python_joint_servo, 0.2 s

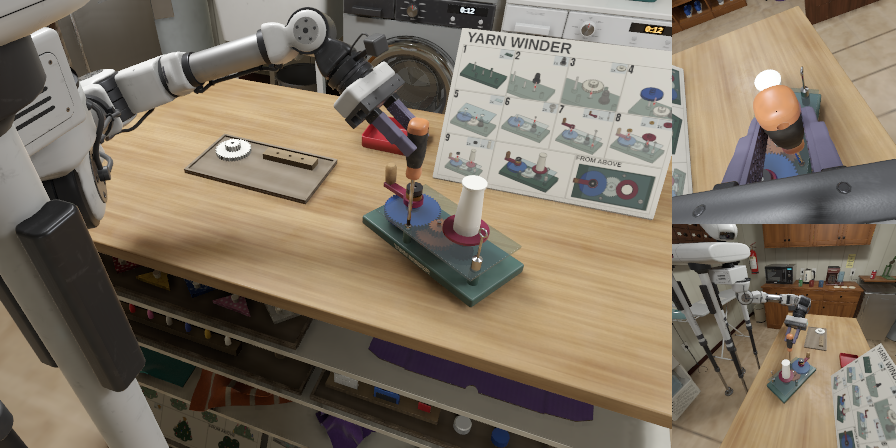R joints -41 76 77 116 71 60 31, 632 -292 1045, -15 -80 -58, -98 19 0, 32. Torso joints 671. Base. Camera -60 -451 1470, 71 29 -64, 37 -93 -1
arm.servo_j([-0.710, 1.319, 1.343, 2.023, 1.241, 1.046, 0.549])
arm.gripper.move(0.032)
torso.move(0.671)
base.move(0.000, 0.000, 0.000)

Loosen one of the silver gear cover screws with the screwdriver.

arm.servo_j([-0.760, 1.363, 1.389, 2.127, 1.393, 0.925, 0.308])
arm.gripper.move(0.022)
